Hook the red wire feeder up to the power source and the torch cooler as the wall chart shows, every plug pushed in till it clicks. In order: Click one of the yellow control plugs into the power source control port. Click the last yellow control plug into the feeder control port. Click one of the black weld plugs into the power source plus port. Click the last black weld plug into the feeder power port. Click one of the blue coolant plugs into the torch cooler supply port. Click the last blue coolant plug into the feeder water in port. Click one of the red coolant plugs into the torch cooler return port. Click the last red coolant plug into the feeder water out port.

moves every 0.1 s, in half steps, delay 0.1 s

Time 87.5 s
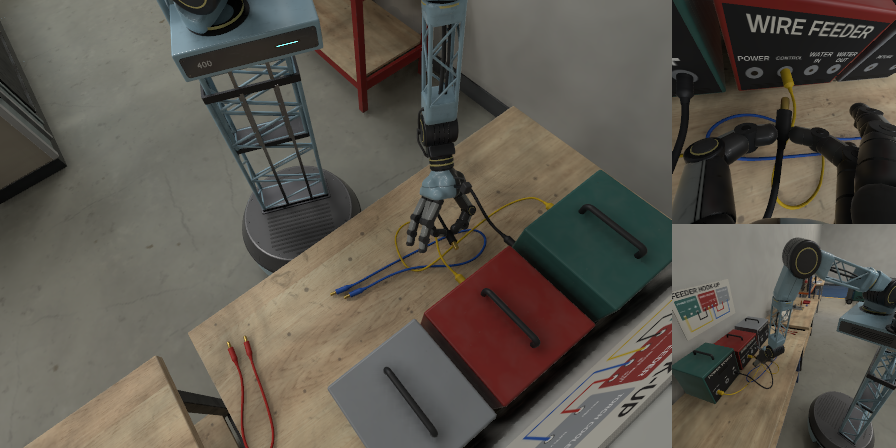C562 R553742368512571430409480464013t500480659i530595676m500516660r470597675e529581441

R542542466500466500500
R532550472500480498500
R518546483500490498500
R508534489
R501518494
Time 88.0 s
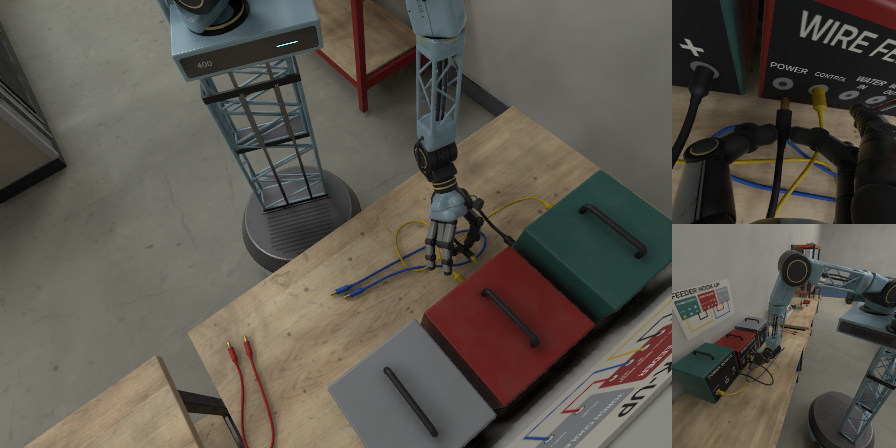C562 R562752361528571435420479443013t500480659i530595676m500516660r470594676e527591430

Rt500514491m500479488r500500501
Rt500511493i500498501m500484491r500498501
Rt500508495i500497501m500489494
Ri500499500
R500500500r500501500
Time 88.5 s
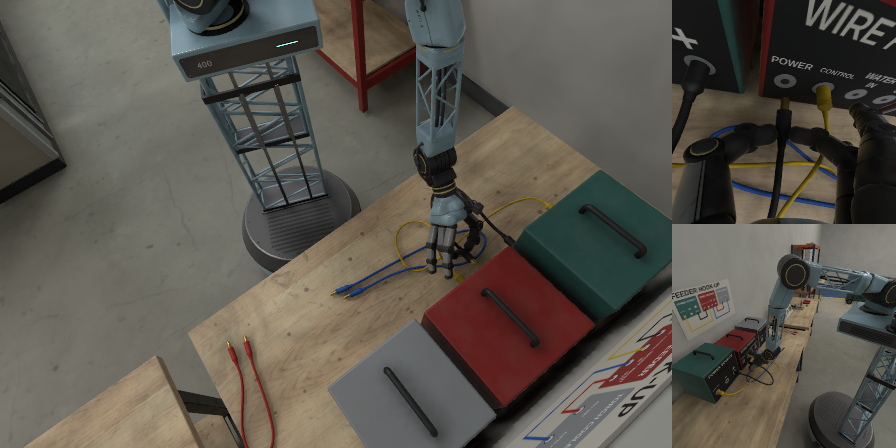C562 R563755360528571435421479443013t500480659i530593677m500516661r470593677e527593428

hold
R505498495
R513496486498500500500e504502509
R519496479t500509495i500501500m500487494
R518498481
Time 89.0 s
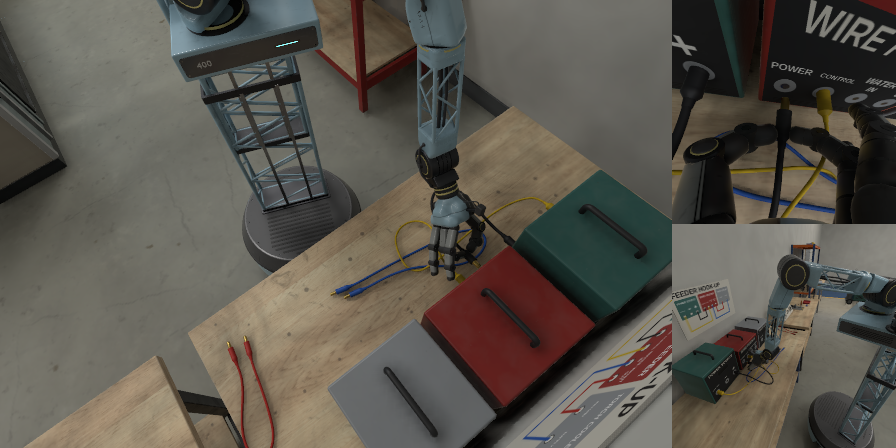C562 R564754358528570435420479443013t500480659i530593677m500516661r470594677e527593428

R514496482t500508495m500489494
R507498487t500509495m500486493r500501499
R506498491t500511493m500484491
R506498493t500512493m500482490
R503496495500506500500t500513492m500480488
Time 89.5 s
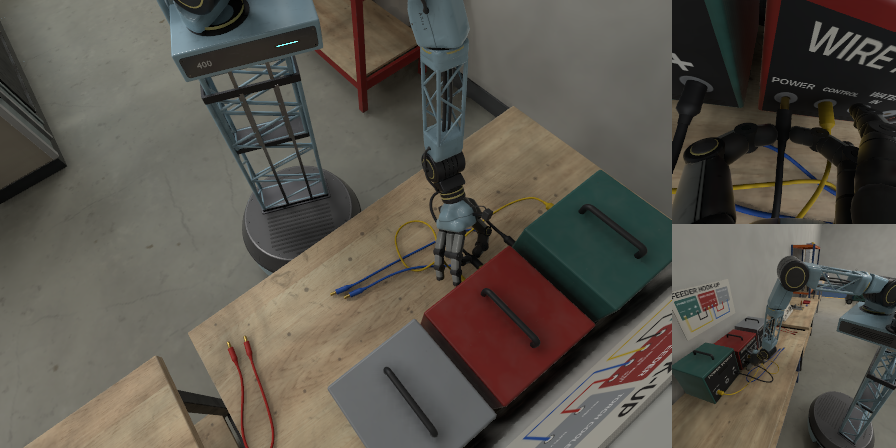C562 R567754355528570435420479443013t500480659i530594677m500516661r470594676e528595429

R499494494500514500500t500515491m500478487
R499494496500520500500m500477486
R499494496500522500500
R497494495500520500500m500477485
R493496493
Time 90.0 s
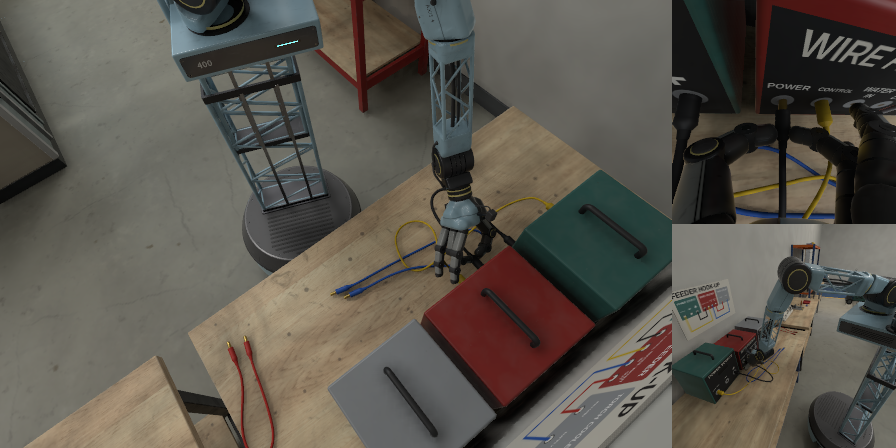C562 R568753354520570432414480454013t500480659i530594677m500516661r470595676e530596434

hold
hold
hold
hold
R494496489
R493496486
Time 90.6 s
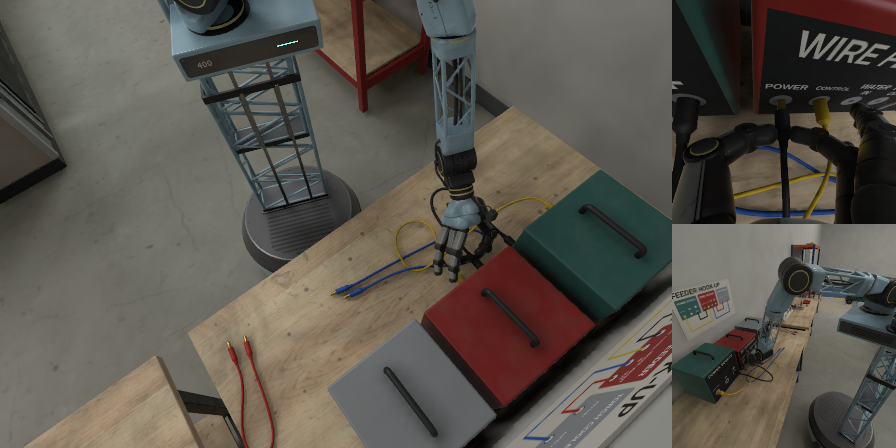C562 R568753354518571432413479456013t500480659i530594677m500516661r470595676e531596436

R495496483
R500498480
R502498482
hold
R499498485
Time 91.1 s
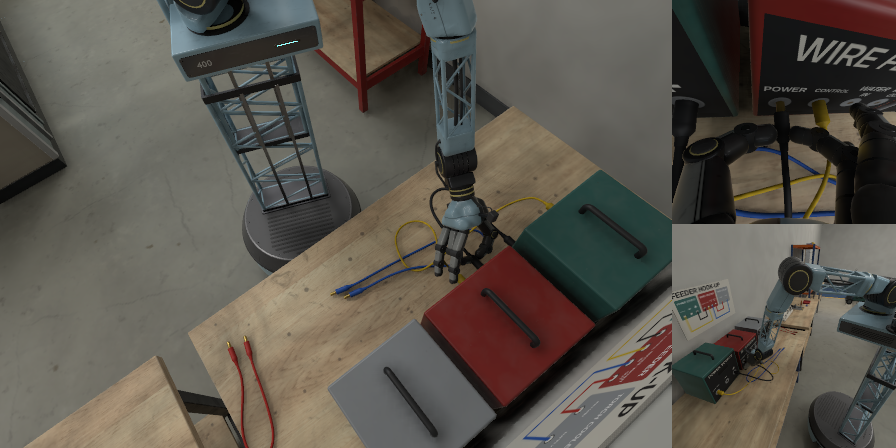C562 R568753354518571432413479456013t500479659i530594677m500516661r470595676e531596436

hold
hold
hold
hold
hold
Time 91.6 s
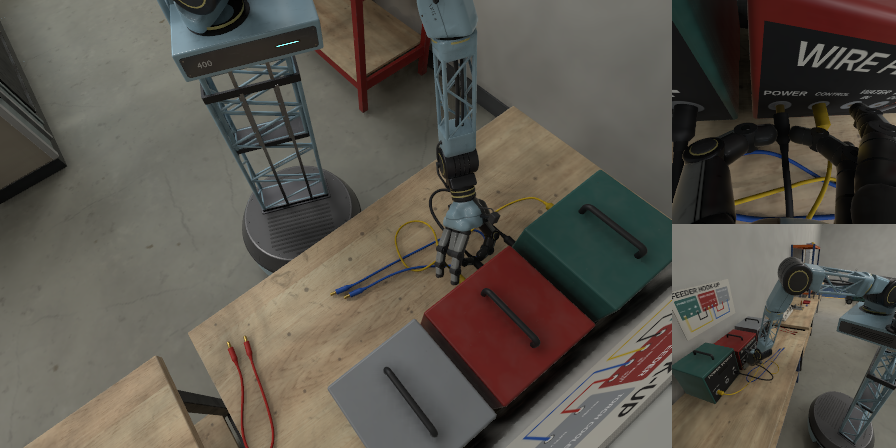C562 R568753353518571431413479456013t500479659i530594677m500516661r470595676e531596436

R496498491498496500500e500504498
R496498491498492500500
R497500493500488500500
R499498494500488500500
hold
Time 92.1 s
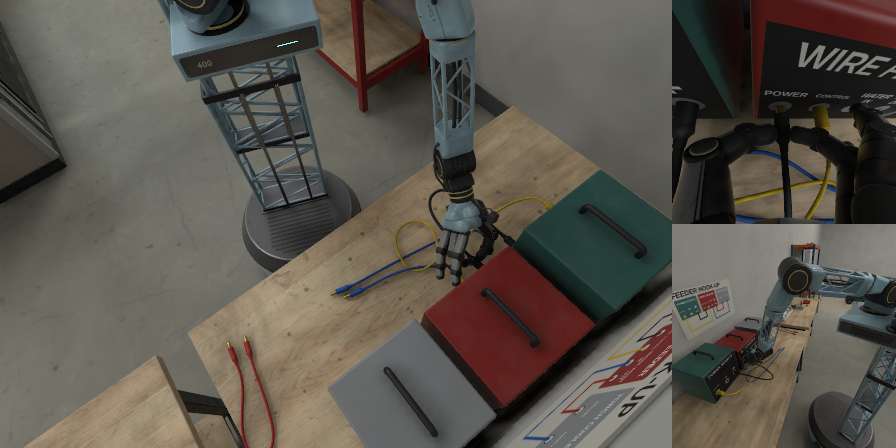C562 R568753352521570432415479452013t500479659i530594677m500516661r470595676e530596434

hold
hold
hold
hold
R499502496500504500500
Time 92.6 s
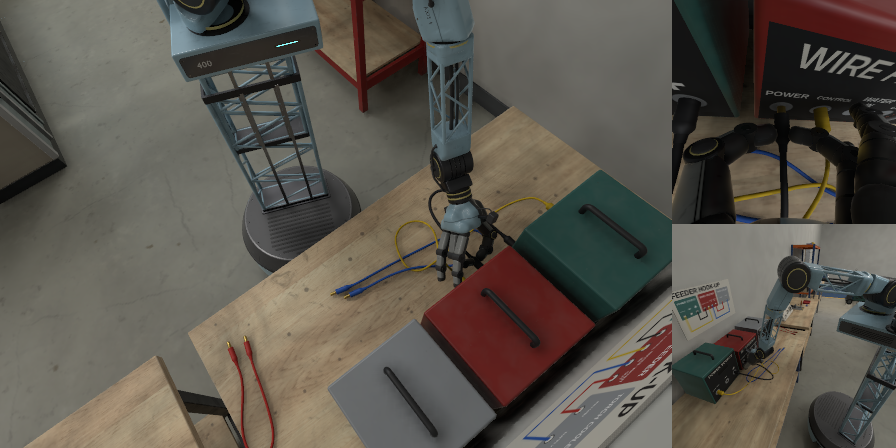C562 R568752352524570433417479449013t500479659i530594677m500516661r470595676e529595432

R499506494500510500500
R500506490500514500500
R503502486500514500500
R500498488500510500500
R497498487
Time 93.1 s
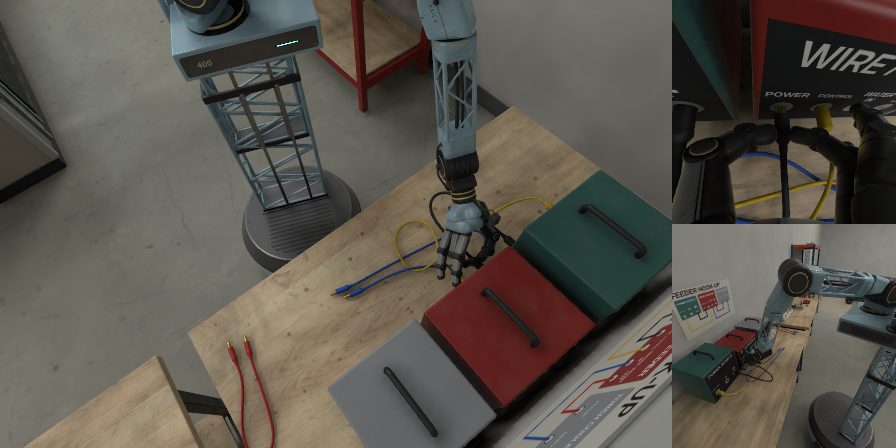C562 R569753352518571432413479455013t500479659i530594677m500516661r470595676e531597436

hold
hold
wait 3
R498500491t500508496m500488493
R499500496t500500501m500499500
Rt500499500m500501500
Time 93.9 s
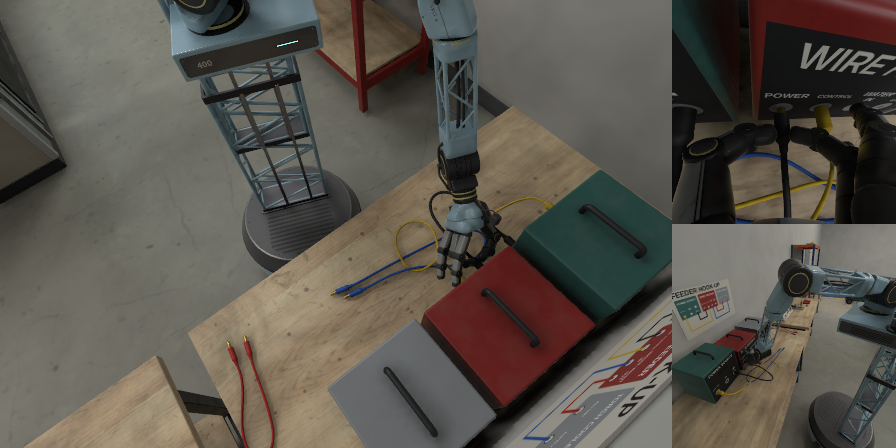C562 R569753352518571432413479456013t500479659i530594677m500516661r470595676e532598437

R499500496t500499500
Rt500499499m500502500
Rt500499499m500502500
Rt500496500m500504500
R498500502t500496500
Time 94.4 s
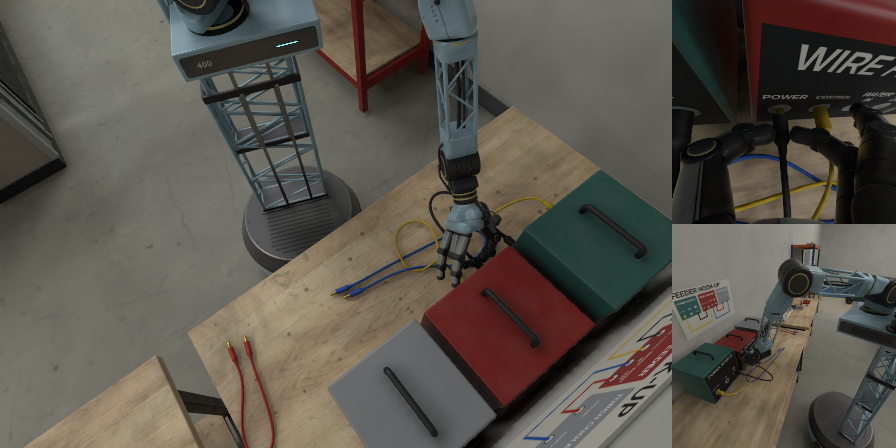C562 R569753351517570431412479457017t500477659i530594677m500517661r470595676e532598437

R494500507500496498500t500496500
R491502514502490498500t500500499i500510495m500502500r500510495
R486502518504486499500t500502499i500519490m500501499r500516491
R484504519506486499500t500503500i500523486r500517491e484480468
R488504518506488499500r500515490e484484468
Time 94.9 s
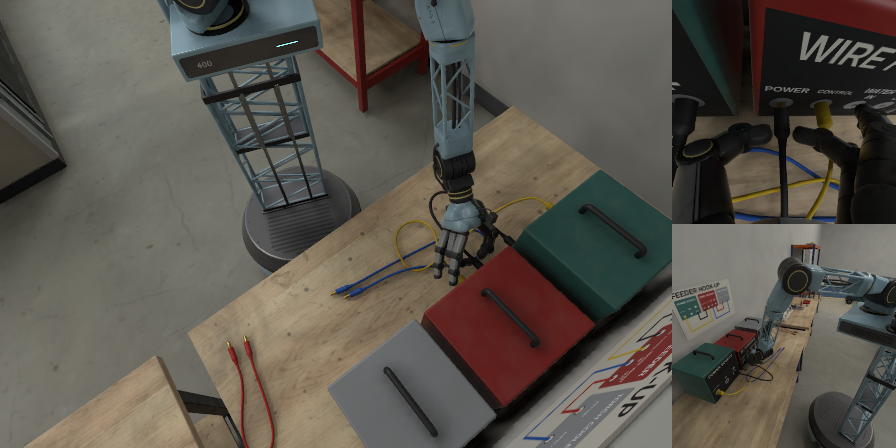C562 R568754354521571433415480452024t500474658i530603672m500521661r470603672e530596434

R491502513504490499500t500502500i500511491r500512491e487488475
R495500505i500508493r500511491
Rr500507494
Rr500504497
Ri500502499r500503498
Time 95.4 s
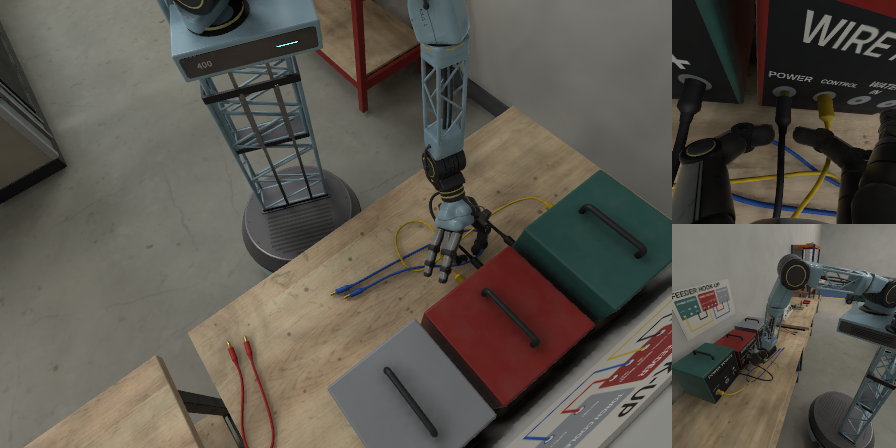C562 R566754356526573437418482446021t500476658i530623658m500521660r470622659e528593429

Rr500502499
hold
R500502500
hold
hold
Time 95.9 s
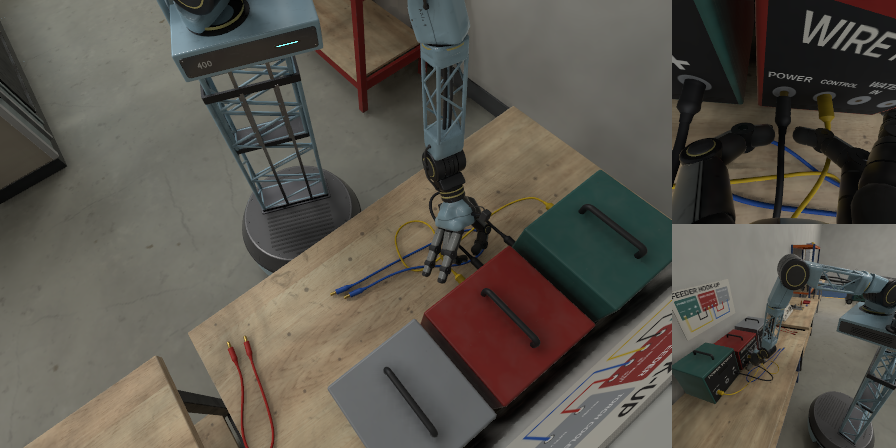C562 R566754356526573437418482446021t500477658i530625657m500521660r470625657e528593429

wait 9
R498496498
R501496494
R504496489
R506500489
R506500489
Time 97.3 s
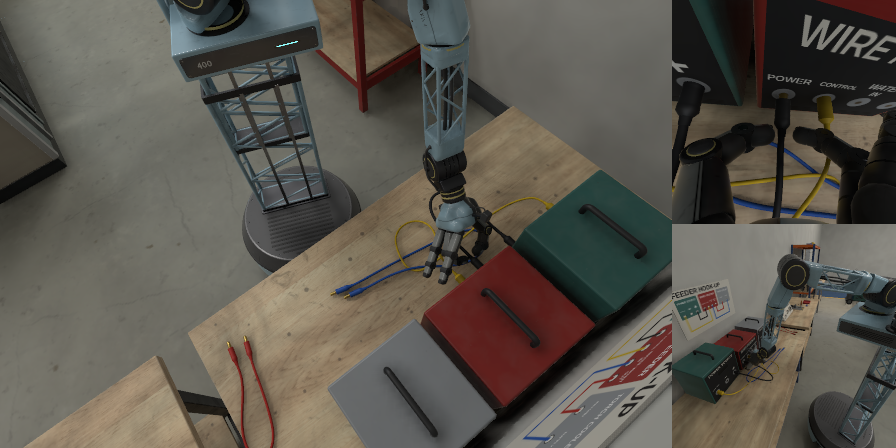C562 R566754355526573437418482446021t500477658i530625657m500521660r470625657e527593429

R506500493
R506498493
R506498493
R506500493
R504500493
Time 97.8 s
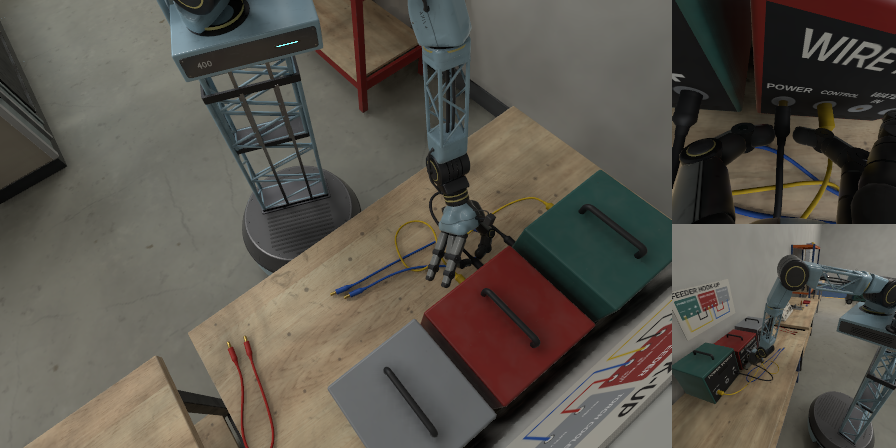C562 R568754353526573437418482446021t500477658i530625657m500521660r470625657e527594428

R503500495
hold
hold
hold
R494502511
R488502520
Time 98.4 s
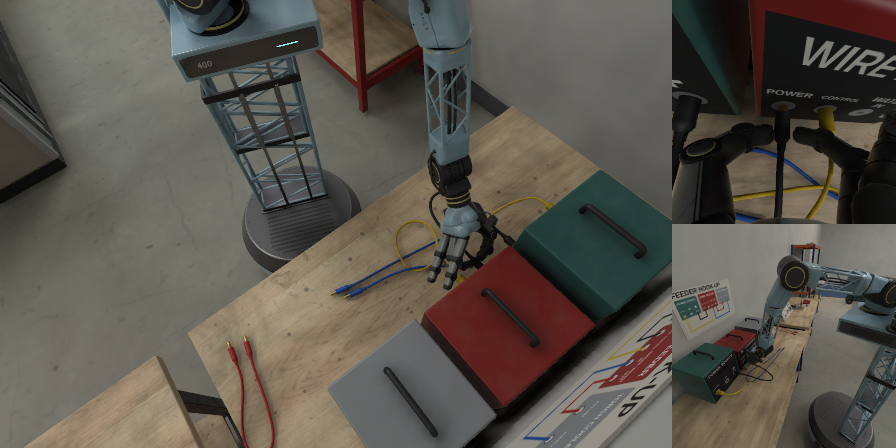C562 R569754352526573437418482446021t500477658i530625657m500521660r470625657e527594428

R485502523
R486500518
R490500510
hold
hold
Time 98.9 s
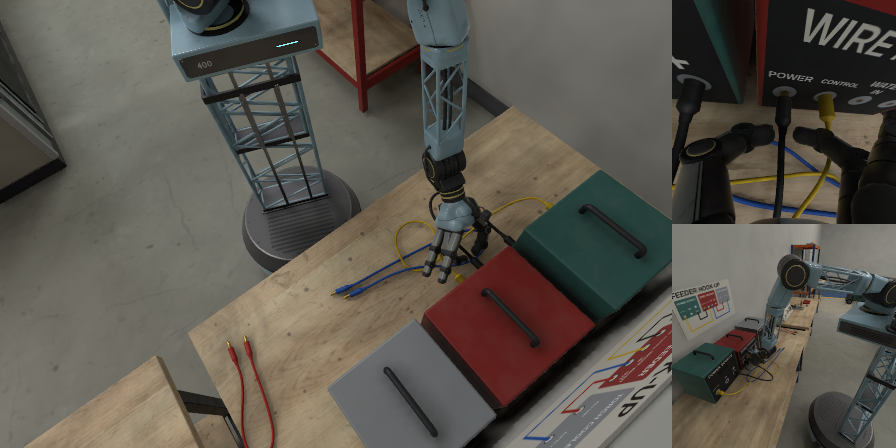C562 R566755356526573437418482446021t500477658i530625657m500521660r470625657e527593428

R500500500
hold
R500500500t500503500m500496500
Rt500505500m500495500
Rm500495500
Rt500504500m500495500
Rt500503500m500495500
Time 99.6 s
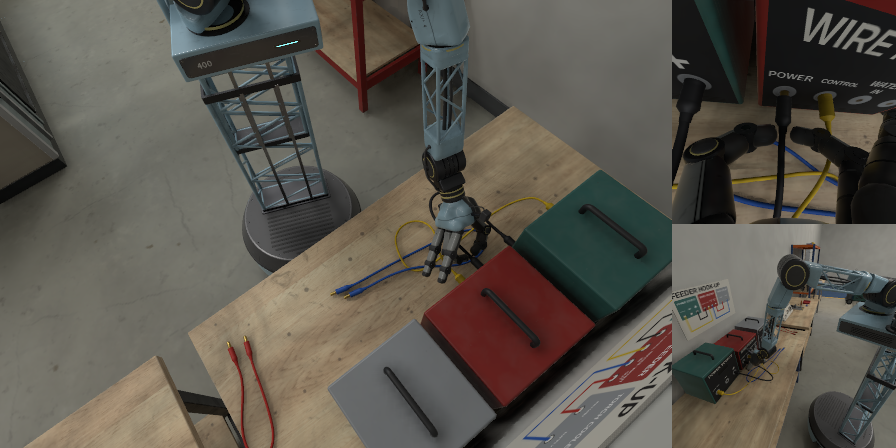C562 R566755356526573437418482446013t500480658i530625657m500517660r470625657e527593428

Rt500503500m500495500
Rt500504500m500495500
Rt500504500m500495500
Rt500500499m500499499
Rt500504497i500498502m500493496r500498501
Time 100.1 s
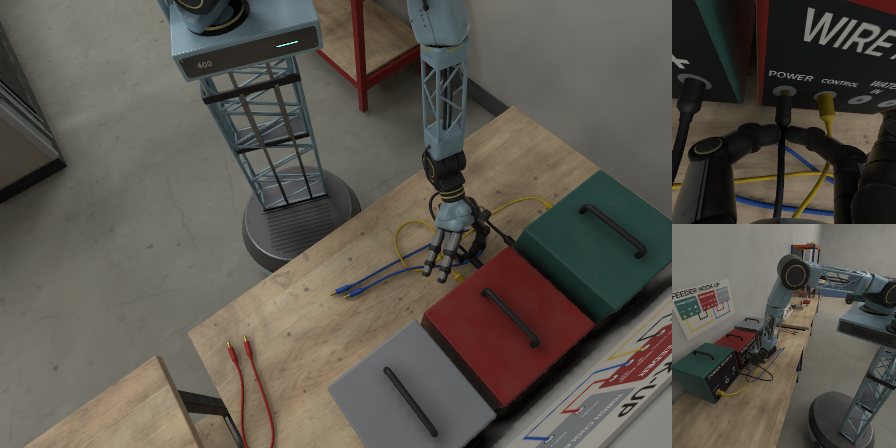C562 R566755357526573437418482446004t500484659i530625657m500511661r470625657e527593429

Ri500496503m500493496r500496503
Rt500504498
Rt500505498i500497503r500494505
Ri500494505m500492496
Rt500506497i500493505m500491495r500494505
Ri500496503m500490495r500495504
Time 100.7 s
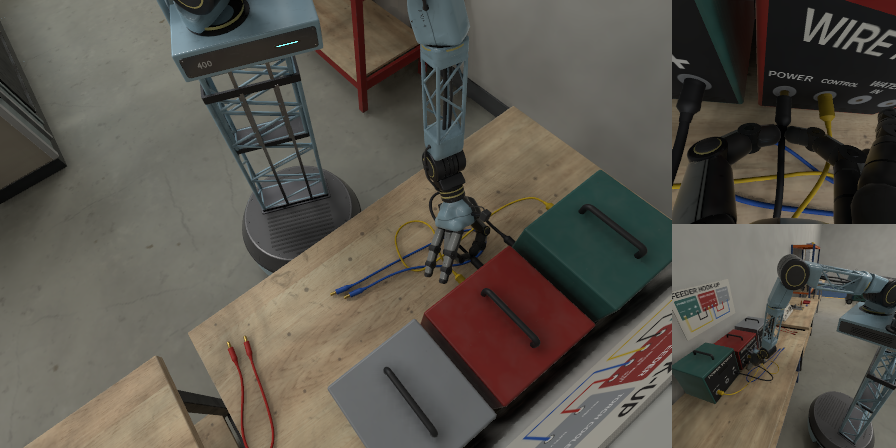C562 R566755356526573437418482446004t500484658i530620661m500511660r470618662e527593429

Ri500496502r500495503
Rt500507496i500496503m500489494r500496503
Ri500493505m500488493r500494504
Ri500492505r500492505
R500498498i500492505r500492505
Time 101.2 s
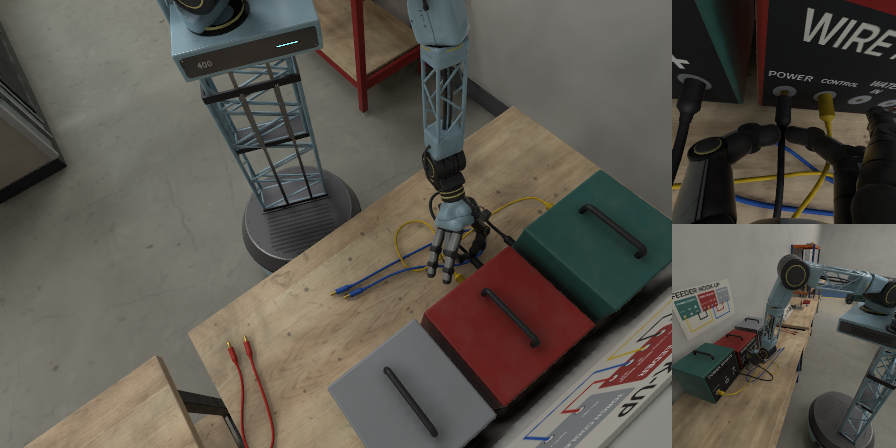C562 R566755356526573437418482446004t500484658i530610668m500511661r470610668e527593429

R501498496i500492505r500492505
R502496492i500492504r500492504
R504496489t500509495i500494503m500486492
R509498486t500510494i500496502m500484490
R509500486i500497501m500483490r500497501
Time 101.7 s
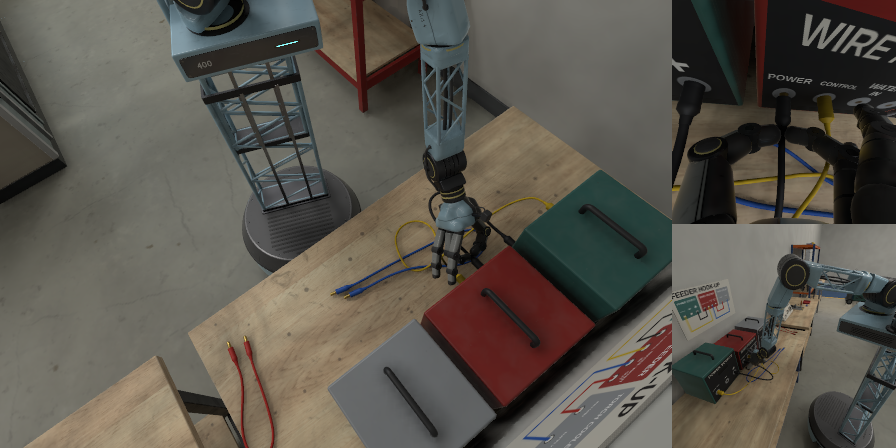C562 R566754356526573437418482446004t500484658i530598675m500511660r470598675e527593428

R509498484t500511494i500498501r500499500
R512498482i500500499m500481489r500501500
R512500480t500512493i500502499r500503499
R512500482i500503499m500480488
R512500480e502506500
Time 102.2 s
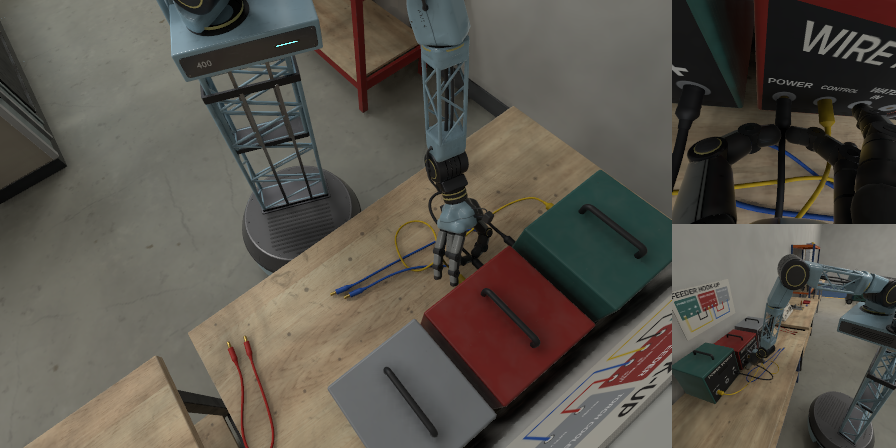C562 R567754355526573437418482445004t500484658i530598675m500512660r470599675e527593428

R513500478t500513493i500501500m500478487e502508500
Rt500513492i500498501m500478486r500499500e502508500
hold
R509500486t500514492i500497501m500476485r500498501
hold
Ri500498501r500498501
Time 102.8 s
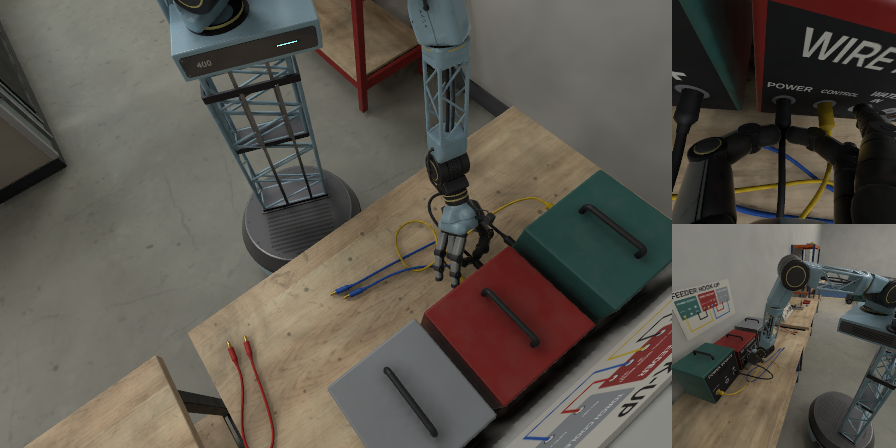C562 R568754354526573437418482445004t500484658i530596676m500512660r470597675e528594428

R509500487
R503500495
R495500503
R495500505
hold
Rt500516491i500499500m500476484r500499500
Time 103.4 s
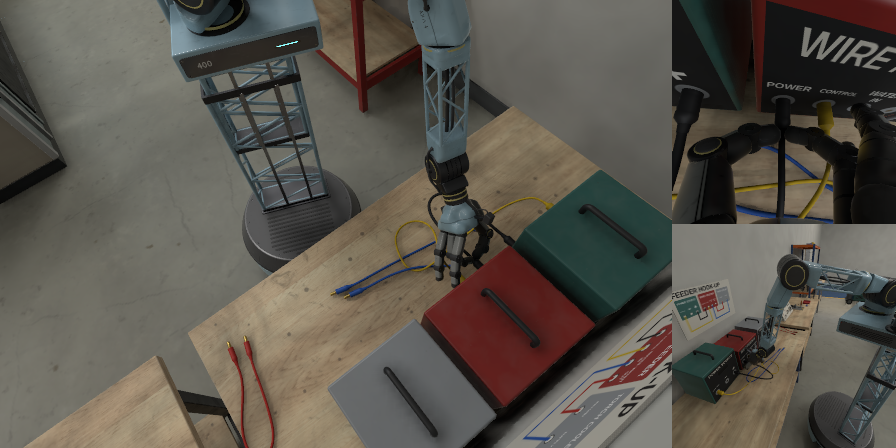C562 R567754354526573437418482446004t500484659i530596676m500511661r470596676e527593428

hold
hold
R498500502t500514491i500503499m500479485r500503499
R498500500t500506495i500514493m500490492r500513494
Rt500496498i500522488m500505497r500522487
Rt500493499i500521487m500510498r500521486
